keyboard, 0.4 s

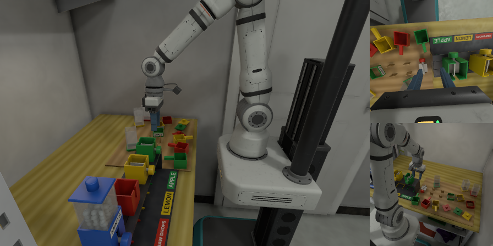R -108 339 677, 0 100 -9, -8 -9 -99, 44. Base. Camera 549, 1 43 90, 100 -2 0

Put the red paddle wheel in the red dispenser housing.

> a7 f76 w28 k2
